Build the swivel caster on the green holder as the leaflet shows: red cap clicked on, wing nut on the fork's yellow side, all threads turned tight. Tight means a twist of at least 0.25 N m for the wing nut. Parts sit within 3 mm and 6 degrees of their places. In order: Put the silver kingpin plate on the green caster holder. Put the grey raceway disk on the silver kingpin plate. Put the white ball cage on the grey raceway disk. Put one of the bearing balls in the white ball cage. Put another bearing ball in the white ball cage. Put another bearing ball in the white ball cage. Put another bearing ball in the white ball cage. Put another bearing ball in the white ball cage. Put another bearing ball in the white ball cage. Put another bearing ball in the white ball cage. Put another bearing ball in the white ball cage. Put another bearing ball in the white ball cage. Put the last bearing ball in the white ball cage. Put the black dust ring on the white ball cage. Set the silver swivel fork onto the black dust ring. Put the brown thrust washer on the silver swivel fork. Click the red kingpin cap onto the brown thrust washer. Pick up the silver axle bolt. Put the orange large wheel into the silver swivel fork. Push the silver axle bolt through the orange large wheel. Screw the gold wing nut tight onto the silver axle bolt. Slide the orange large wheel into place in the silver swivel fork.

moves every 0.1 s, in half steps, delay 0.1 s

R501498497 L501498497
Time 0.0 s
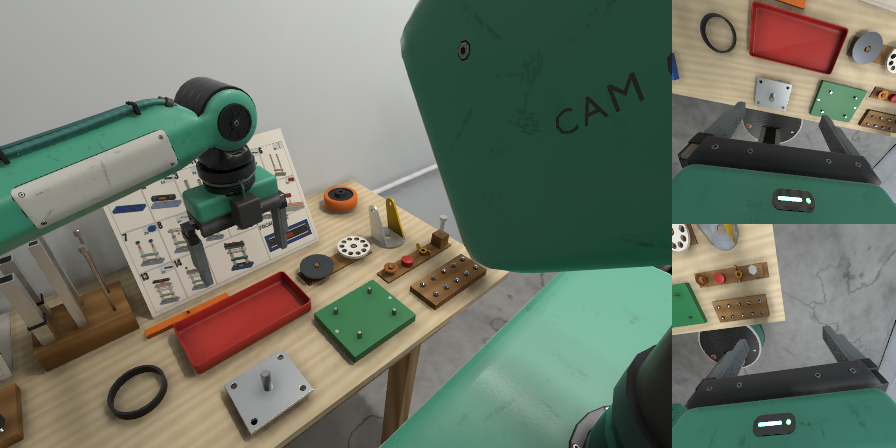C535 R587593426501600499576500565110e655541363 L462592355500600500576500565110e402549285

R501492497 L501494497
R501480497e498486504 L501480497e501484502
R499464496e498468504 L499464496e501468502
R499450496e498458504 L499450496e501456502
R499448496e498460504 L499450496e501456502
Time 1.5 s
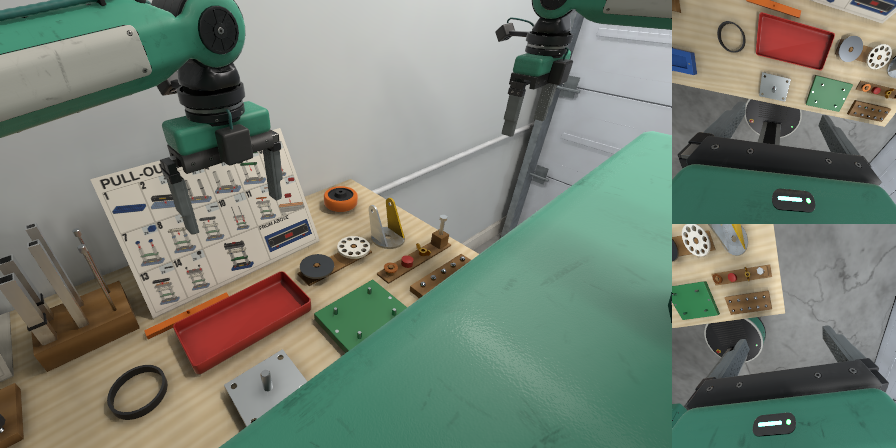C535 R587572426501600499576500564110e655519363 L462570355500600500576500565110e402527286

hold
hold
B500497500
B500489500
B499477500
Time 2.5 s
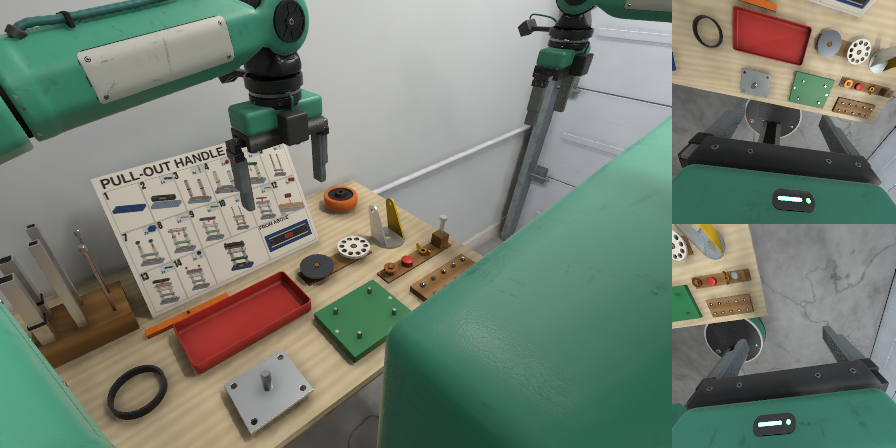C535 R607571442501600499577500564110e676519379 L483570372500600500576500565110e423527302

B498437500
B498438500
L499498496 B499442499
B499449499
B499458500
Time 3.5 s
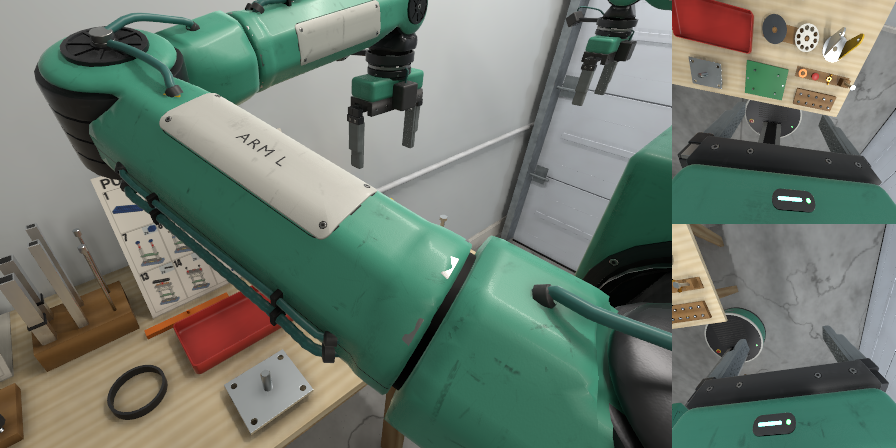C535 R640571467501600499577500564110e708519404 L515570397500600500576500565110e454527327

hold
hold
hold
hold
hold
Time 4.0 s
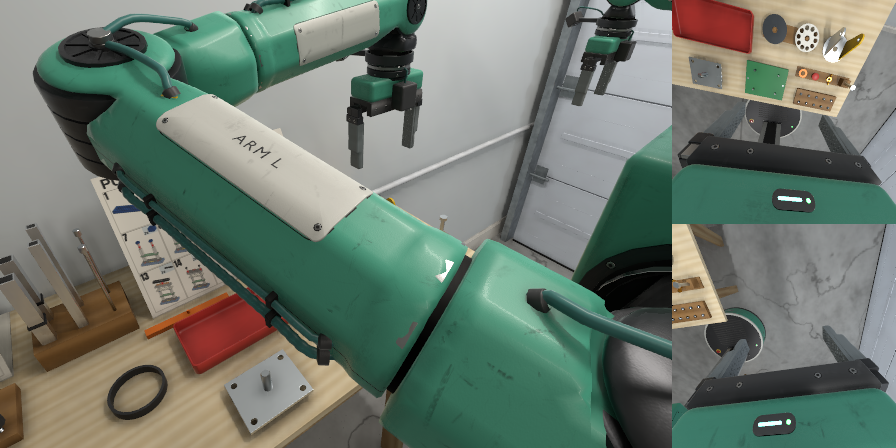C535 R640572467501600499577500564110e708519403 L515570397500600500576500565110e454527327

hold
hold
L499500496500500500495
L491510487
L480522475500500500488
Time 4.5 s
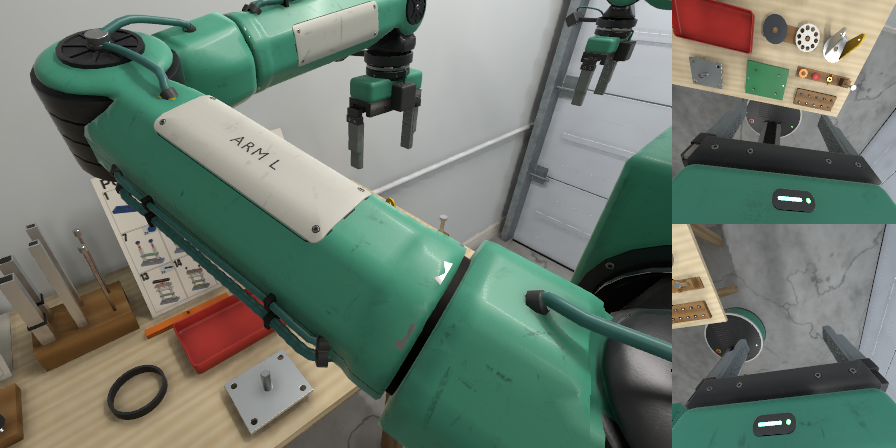C535 R639571467501600499577500564110e708519404 L515570396500600500576500565105e454527327

L466538458
L455550444500502500489
L447558437
L446562435500502500491
L446564435e461538428
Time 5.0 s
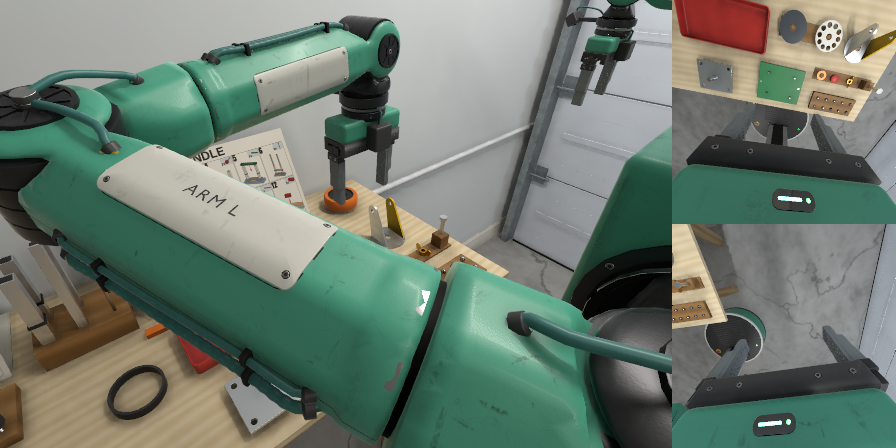C535 R639571466501600499577500564110e708519403 L502585382500600500577500564075e443536312

L449562435500500500490e466532424
L449562435500500500500
L446562435500502500491
L445560436
L447562437500502500491
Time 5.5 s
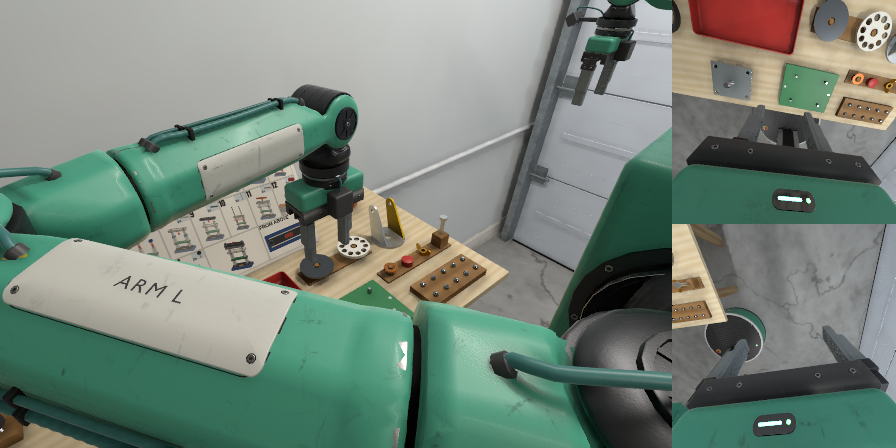C535 R639571467501600499577500564110e708520403 L490600368500600501578500563056e436544295

L446564435
L447562437e490524417
L449562435
L449562435
L448560438499502498500
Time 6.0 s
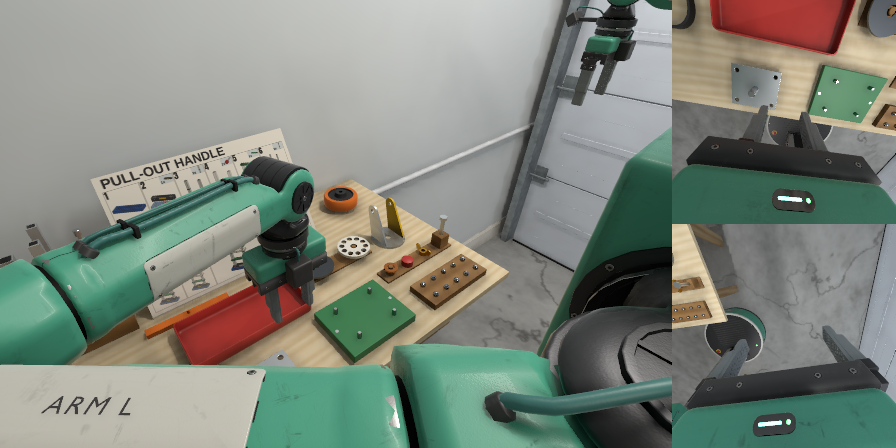C535 R639571467501600499577500564110e708519404 L476617351500600500578500562047e433552272

L452554443
L464542457
L475528471501500502500
L489514483
hold
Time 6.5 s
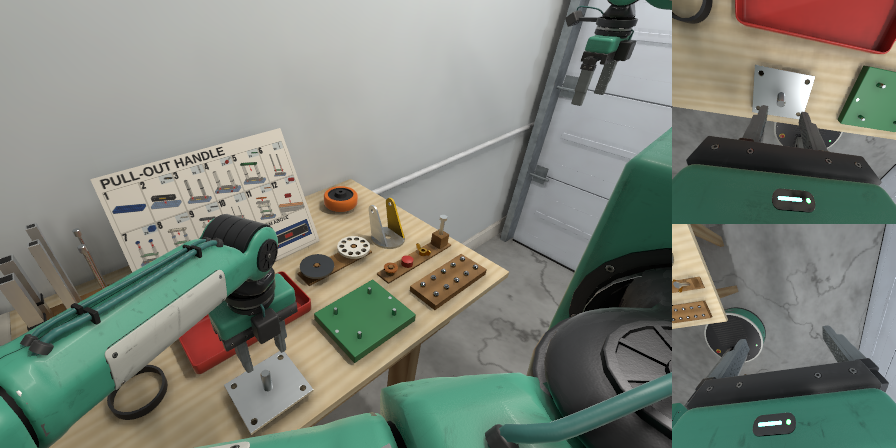C535 R639571466501600499577500564110e708519404 L466629340500600500579500562047e434557255

hold
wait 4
L501496497
hold
hold
hold
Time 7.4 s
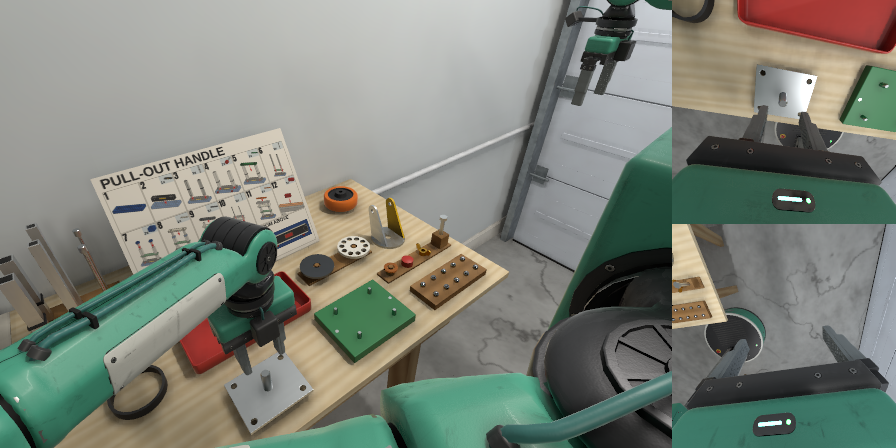C535 R639571466501600499577500564110e708519404 L466629339500600500579500562047e434557254

L498518497
L495538496
L496552498
L499556498e500518510
L501550497e500512514
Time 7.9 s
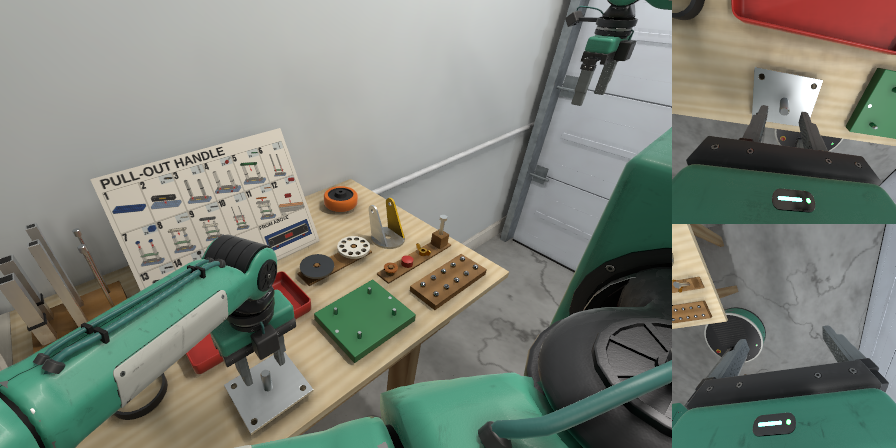C535 R639571466501600499577500564110e708519404 L465637339500600500579500562047e435560254

L501540497
L502522499
L501508497
hold
L499498498500500500460
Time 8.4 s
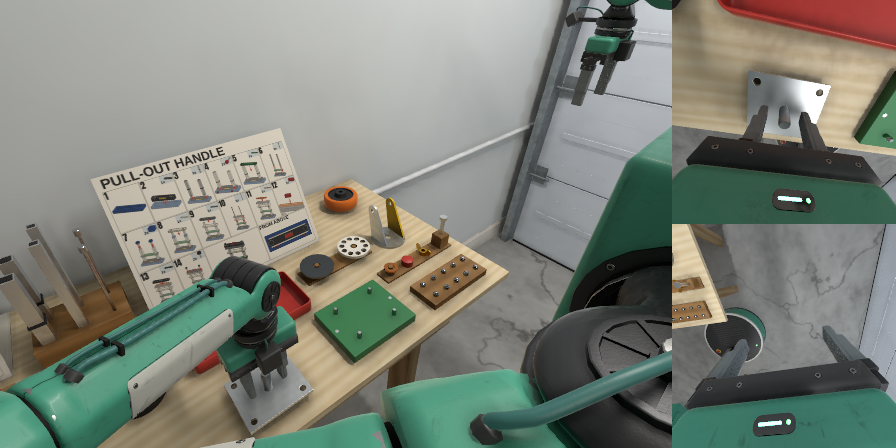C535 R639571467501600499577500564110e708519404 L465645339500600500579500562047e435562256

L500498500500500500460
L500498500500500500460
L501500497500500500479
hold
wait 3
L501484497
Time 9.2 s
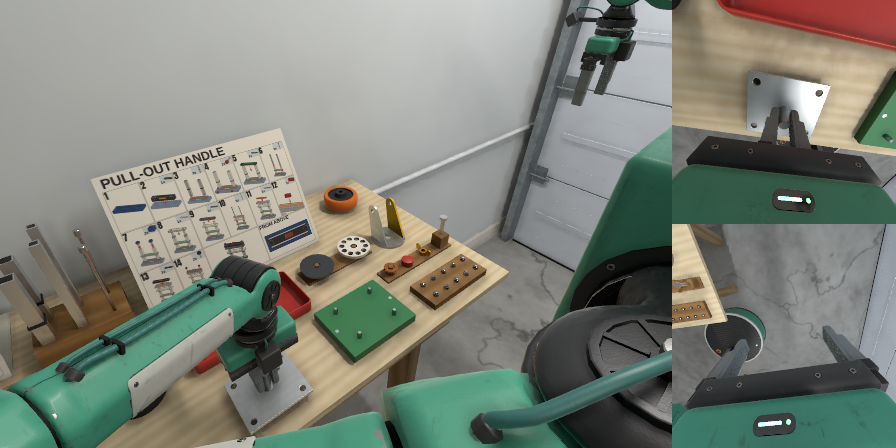C535 R639571467501600499577500564110e708519404 L465645339500600500579500562016e435562256

L502468499
L507458507
L519458514
L535464530
L549472544
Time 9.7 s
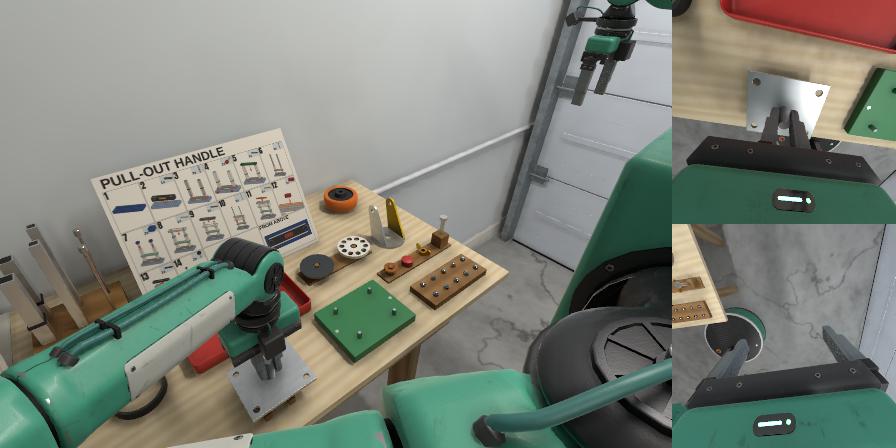C535 R639571466501600499577500564110e708519404 L469637342500600500579500562016e434560259

L564480558e496502590
L573484564e501504605
L577490567e508508611
L577494567e514516606
L577498567e520514607
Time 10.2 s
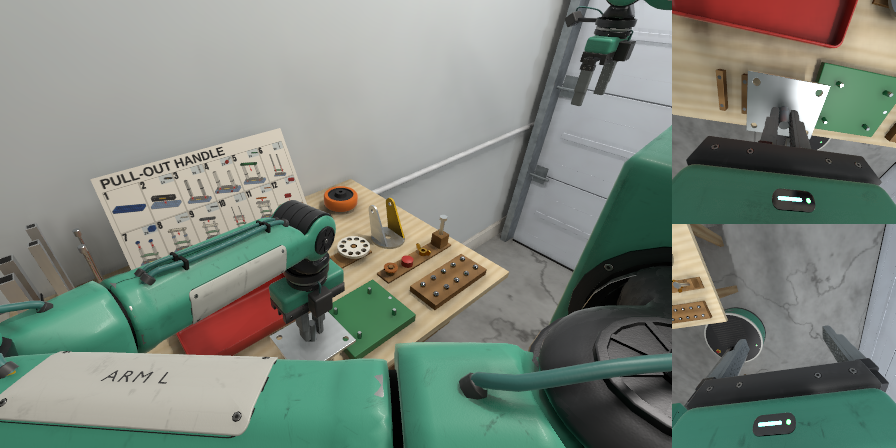C535 R639572467501600499577500564110e708519404 L485634358500600499579501562016e434562280

L577500567e526512606
L574504563e532518601
L568504561e535516590
L552506545e530512569
L533502528
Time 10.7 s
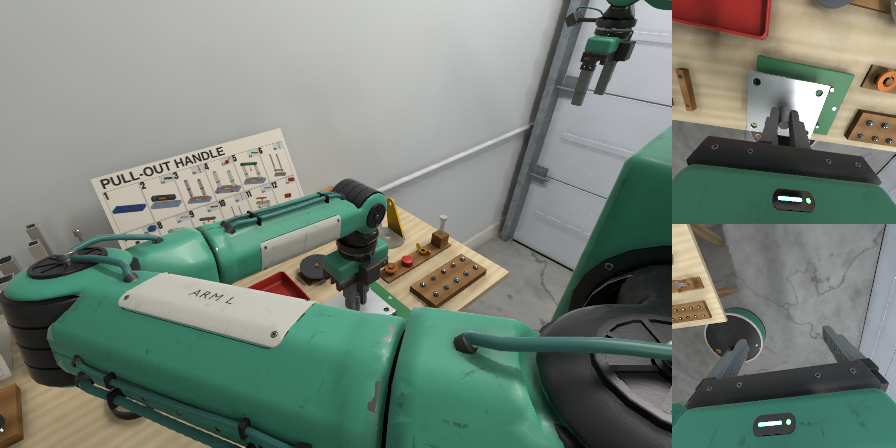C535 R639571467501600499577500564110e708519404 L505636376500600499579500562016e441566307

L515500512
hold
hold
L501494497
hold
hold
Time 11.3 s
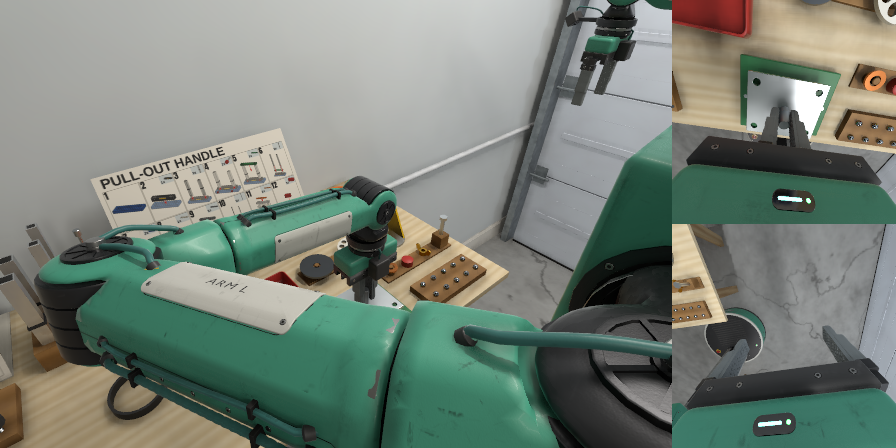C535 R639571467501600499577500564110e708519403 L508637378500600500579500562016e444567313

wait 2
L501498497
L502502499
L502506499
L502506499
L501506497
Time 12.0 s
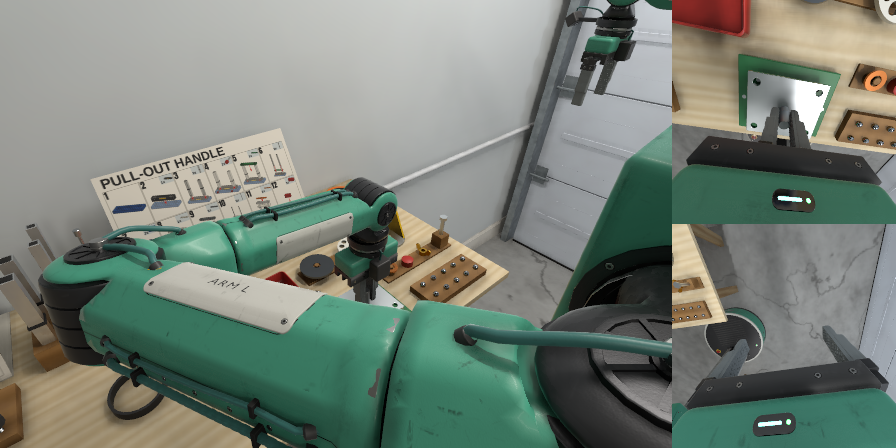C535 R639571467501600499577500564110e708519403 L508638379500600500579500562016e444568313

L501504497
L501504497
L499504498
L499506498
L501506497
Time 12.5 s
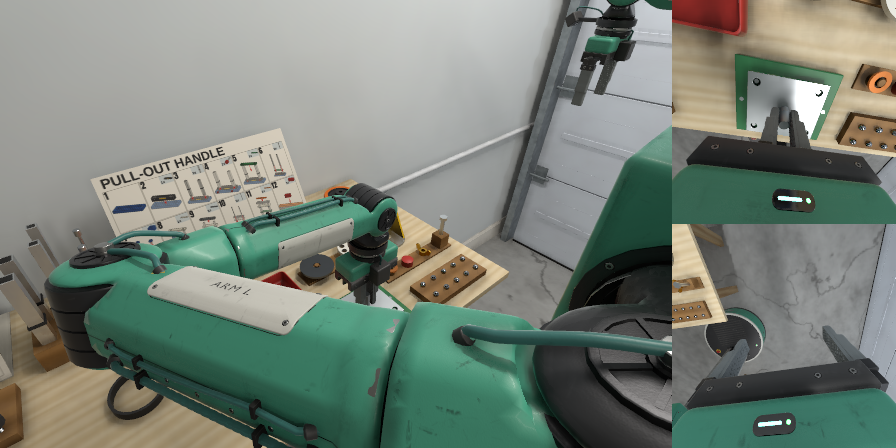C535 R639571467501600499577500564110e708519403 L508641379500600500579500562016e445570313

L501504497
L501502497
L501500497
hold
hold
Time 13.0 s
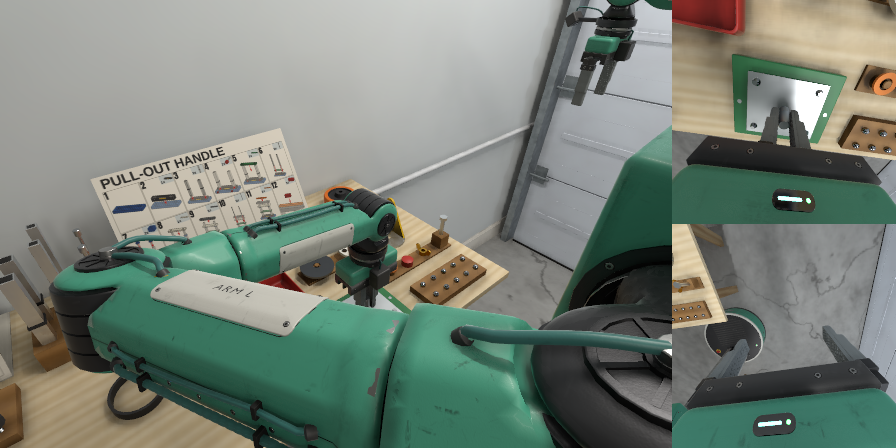C535 R639571467501600499577500564110e708519403 L508643379500600500579500562016e445571313

hold
R499500496
R498506494498502501500
R497514492498504504500e503520508
R494520492498506504500e505532511
R490528490496506505500e505540514
R487536487494508506500e504550517
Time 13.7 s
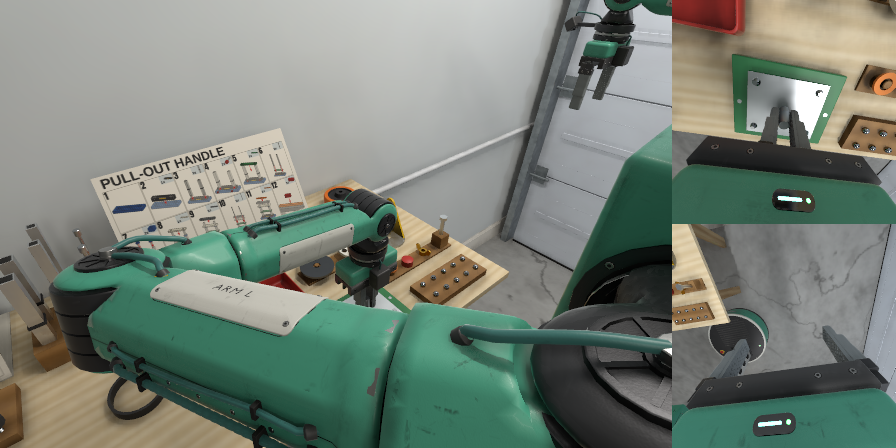C535 R639574466499600498578502562110e709522404 L508643379500600500579500562016e445571313

R478544486493508507500e502556521
R469548482493508507500e499558523
R459550479491508508500e493564529
R448548477491508508500e486572536
R437548475491506508500e479570541
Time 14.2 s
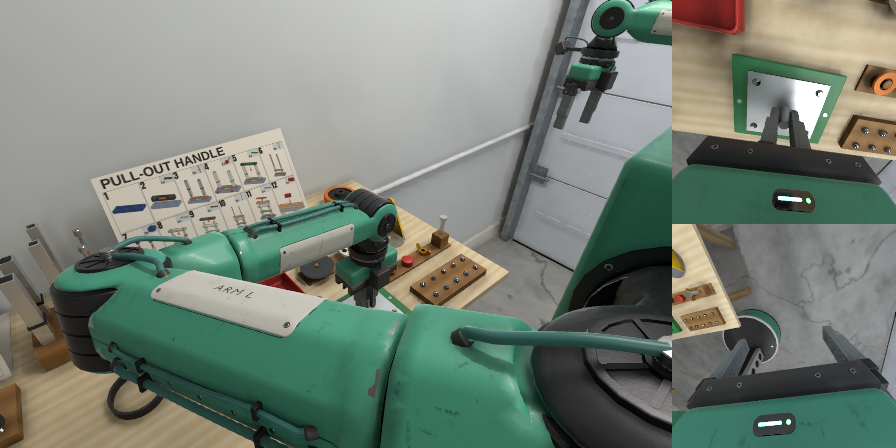C535 R632587462492599491583512555110e709536409 L508643379500600500579500562016e445571313

R426546473492504506500e470564545
R415542468493502504500
R410536464495498503500e454556553
R407528462497498502500e444550557
R404520459497496499500e438536559
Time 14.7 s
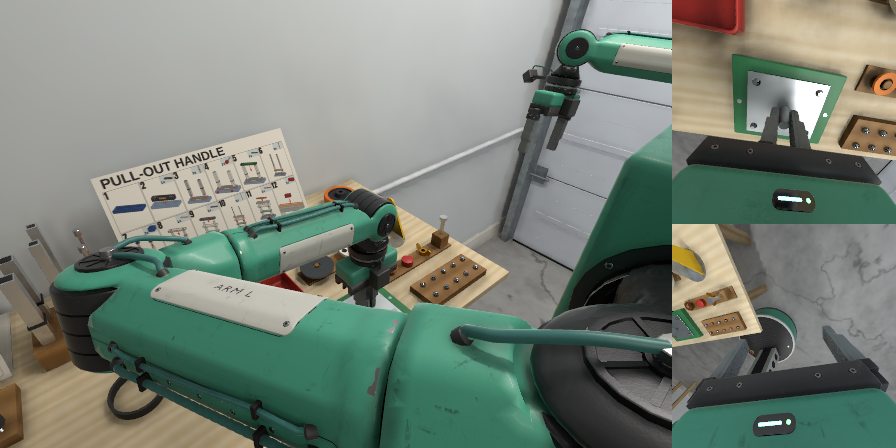C535 R612599455486598485583520552110e701552420 L508643379500600500579500562016e445571313

R403514457499496498500e431524559
R408506456503494498500e431512554
R415502456505494497500e428502551
R423496458507494496500e426490548
R430492461508494494500e428482544
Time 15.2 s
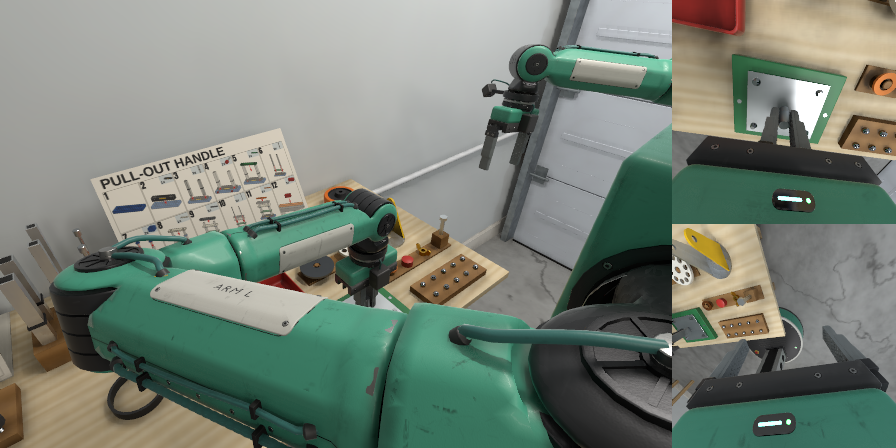C535 R586604444490598484581518555110e680556436 L508643379500600500579500562016e445571313

R439492464510494493500e429478538
R450492466512496492500e439478532
R458490470513496494500e443474527
R466490475511496495500e449470520 Le500500500
R474490479511498495500e455472516
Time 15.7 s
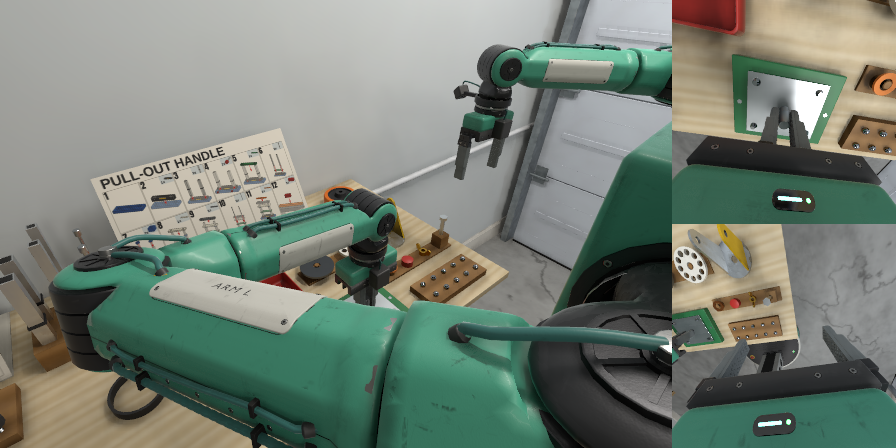C535 R573602436496600492580508560110e667551443 L508643379500600500579500562016e445571314

R480490482509498496500e462474511
R485492486507498496500e475478510
R492494491e477486506
R496496493502500499500e488494503
R498496497503500501500
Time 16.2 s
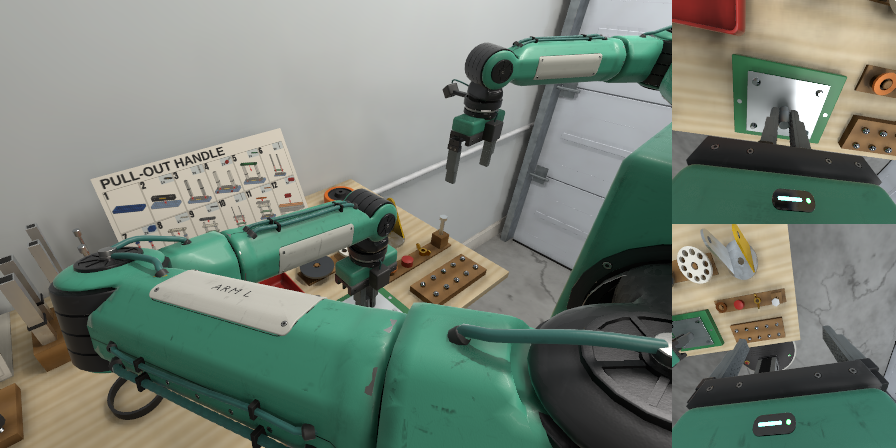C535 R568601432500600499579500562110e659545446 L508643379500600500579500562016e445571314

hold
hold
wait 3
R501496494
hold
hold
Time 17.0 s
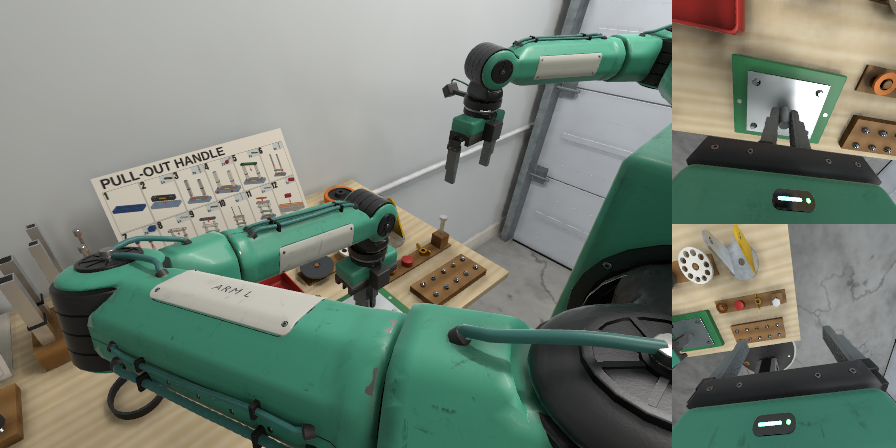C535 R568600432500600500579500562110e659544446 L508643379500600500579500562016e445571314

R498500497 L499494498500500500518
R481506493 L499498498
R459516489500500500497 L501496497
R430528482 L499482496
R408536478 L498458497
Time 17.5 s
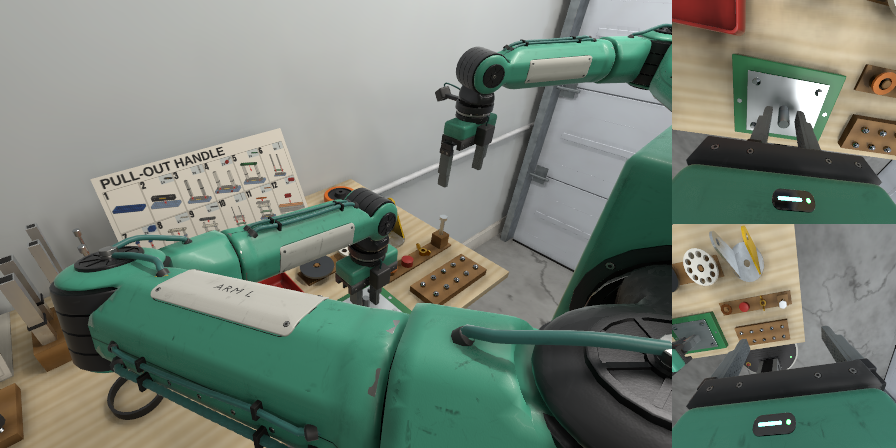C535 R560604430500600500579500562107e650546448 L508641379500600500579500562034e445570313

R398540475e388510516 L496442498
R396540474500500500496 L492440496500500500506e493466497
R396542474 L481458489e490470485
R397540476501500502500 L464478483500500500510e482478466
R398544475 L439502471
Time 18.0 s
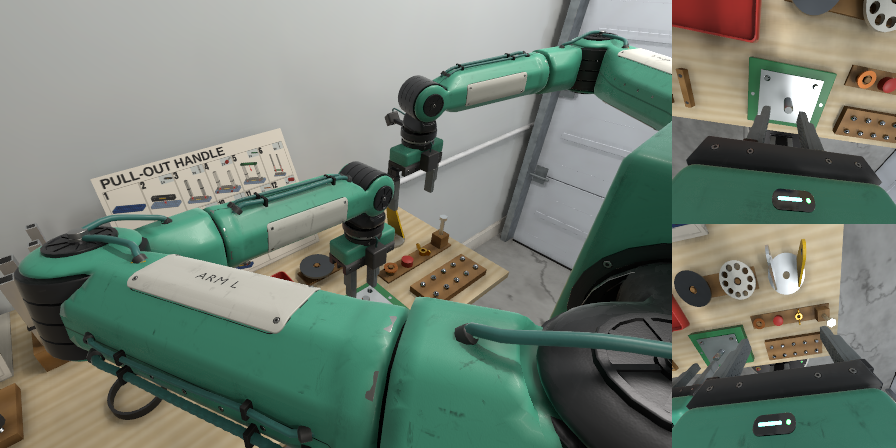C535 R535615425501600499579500562103e625547451 L505630377500600500579500562049e443564312

R394542475501500502496 L416510465500500500512
R394540475 L403516460
R396540474 L396516457500500500511
R398540475 L396516457e479496408
R399542476 L396516457501500502510e486488418
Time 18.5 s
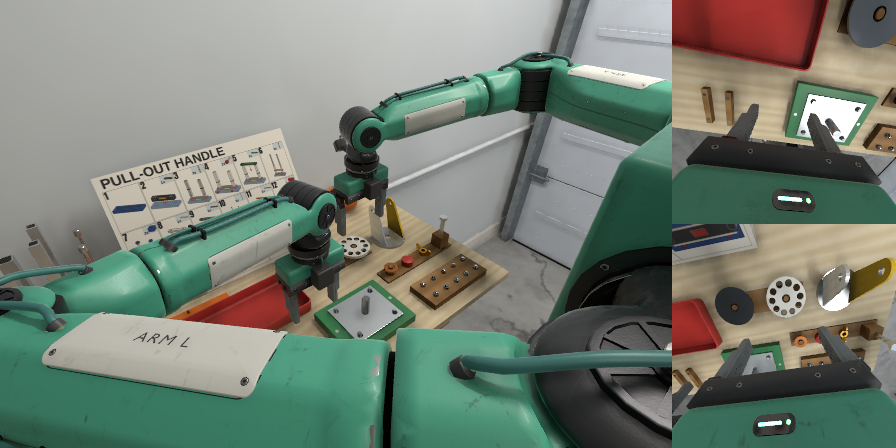C535 R505628418501600500579499562099e592557443 L478634367500600500579500562073e435563287

R401540478 L396514457
R407538481 L397512459500500500510
R427530484 L397512459500500500500
R452520489 L395512460500500500510
R478506496 L397512459
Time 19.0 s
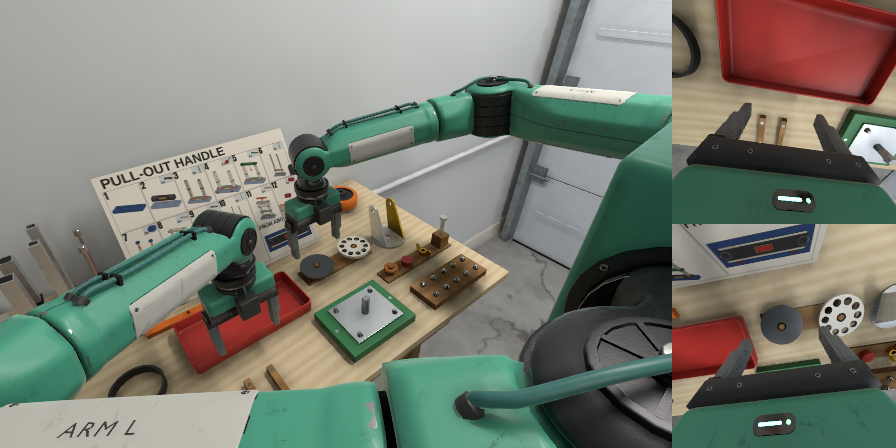C535 R483637413501600500579499561099e572563432 L450638355501600500579499561103e433561267

L397512459e502492453
L397512459501500502500
R503498501 L397510461
L397512459
L404512461501500502503
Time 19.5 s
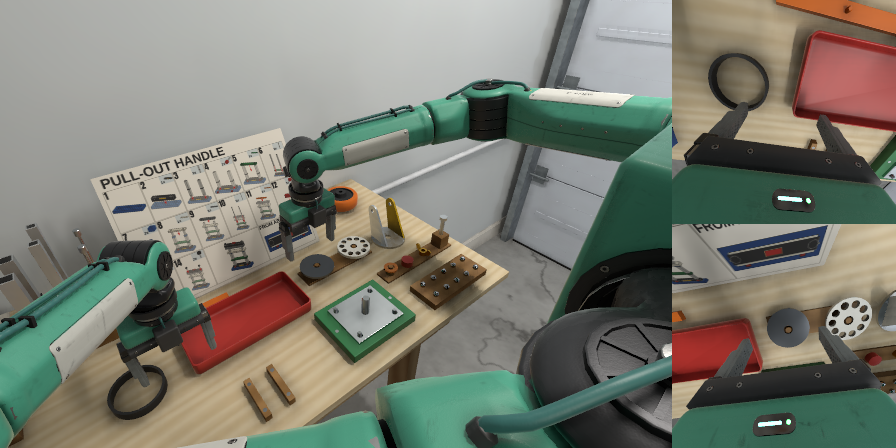C535 R482637413500600500579500562099e571564431 L425642345501600501579499561103e434560257

L425508468
L451504478
L476500490e498498508
hold
hold
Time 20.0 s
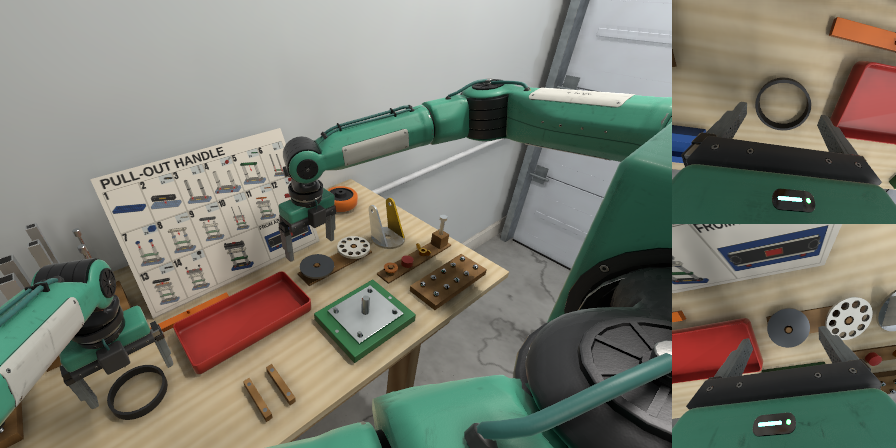C535 R482637413500600500579500562099e571564431 L410644339500600501579499561106e435561253

hold
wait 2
R504498502 L504496499
L506496501
hold
hold
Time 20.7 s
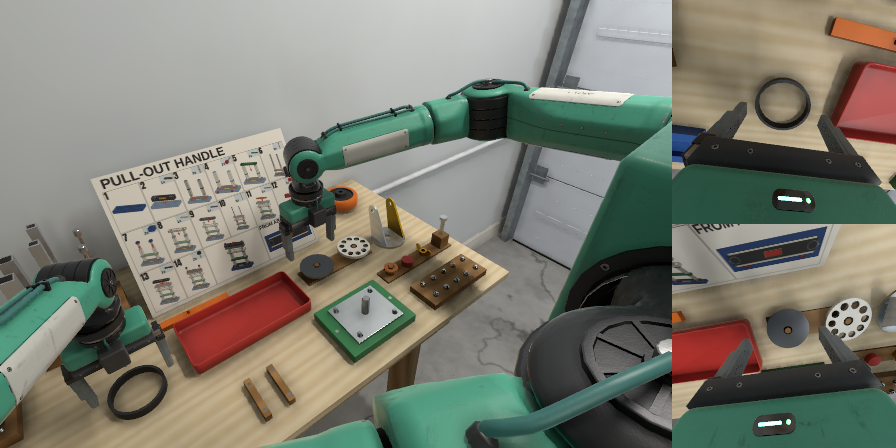C535 R482637414500600500579500562099e571564431 L410644339500600501579499561106e435560253

hold
R511512498
R517526496
R518540498e508518502
R513546498501500502500e501522497
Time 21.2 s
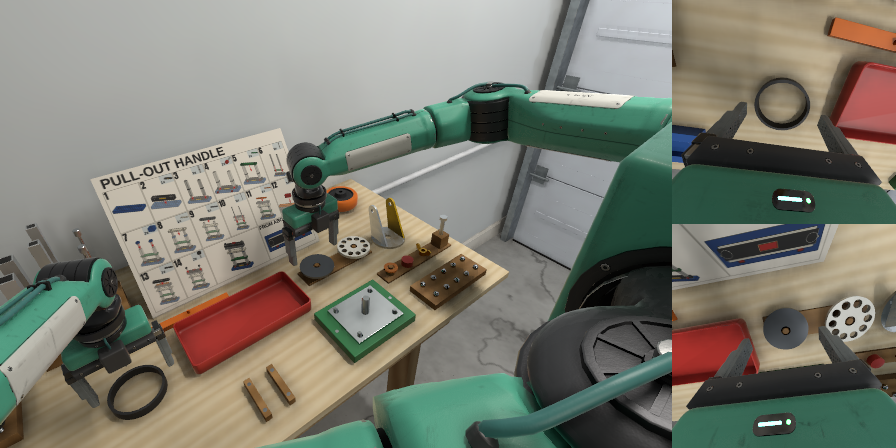C535 R484643413500600500579500562099e572566432 L410644339500600501579499561106e435561253

R509544499e498526494
R504534499e497522492
R503518501e496514493
R503504501e495504496
hold
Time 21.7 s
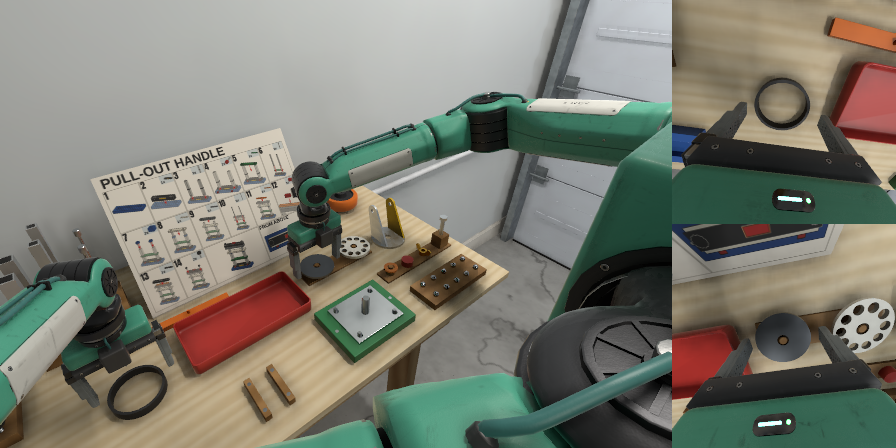C535 R485650413500600500579500561099e573570431 L410644339500600501579499561106e435561253

hold
R502498499
R502498499500500500460
R502498499500500500460
R503498501500500500460
R504498499500500500490
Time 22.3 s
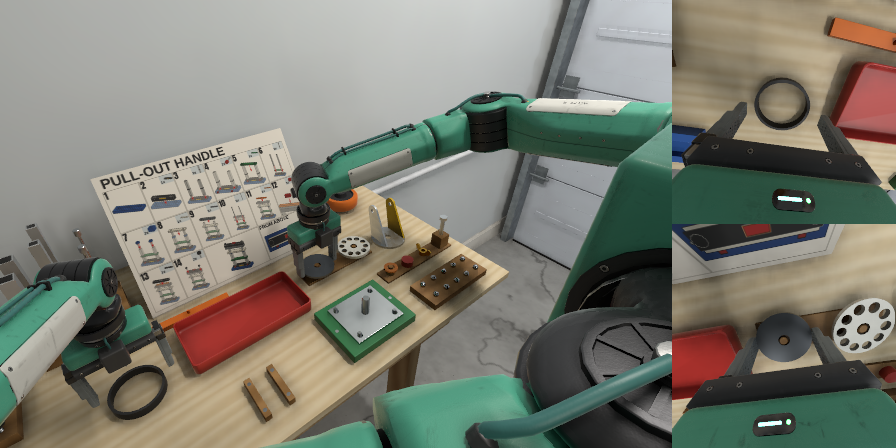C535 R485650413500600500579500562080e572570431 L410644339500600501579499561106e435561253

R504498499500500500490
R502498499500500500490
hold
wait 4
R504480499
R505464497
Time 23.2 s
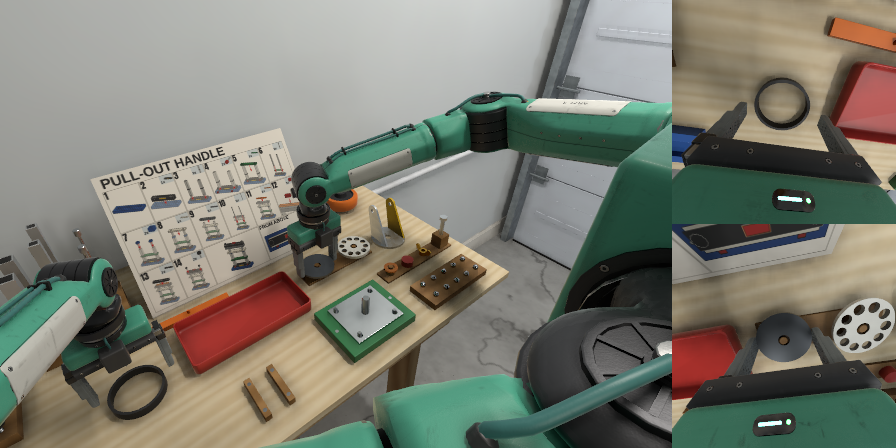C535 R485649413500600500579500562080e573569431 L410644339500600501579499561106e435561253

R511450488
R520446477
R530442465
R538446453e515468514
R546460443
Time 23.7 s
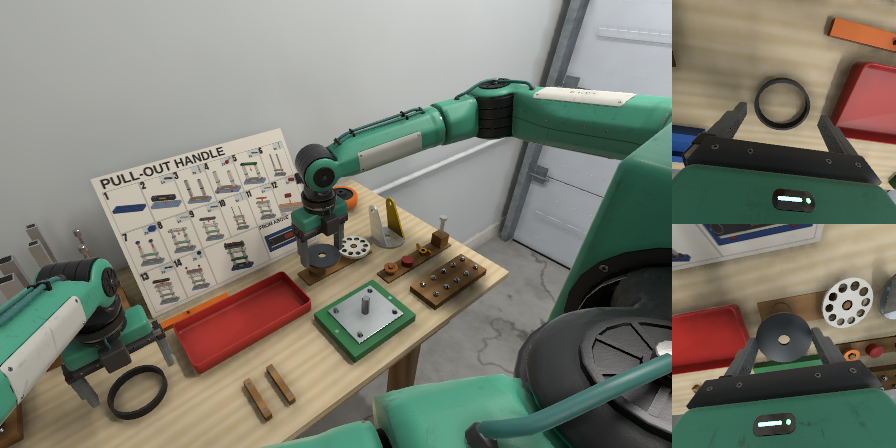C535 R489637407500600500579500562080e575564434 L410644339500600501579499561106e435561253

R548476436500500500500
R554490427
R560500421e508502504
R560508421e503506501
R554512427e499508498
